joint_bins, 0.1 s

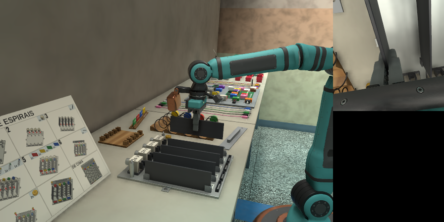R joints -9 -7 107 0 80 21, 575 78 959, 1 0 -100, 22 98 0, 3. Base. Camera 543 1214 1348, 13 -95 -27, -99 -14 2

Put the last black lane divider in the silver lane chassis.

127 128 131 128 125 129 1 128 128 128
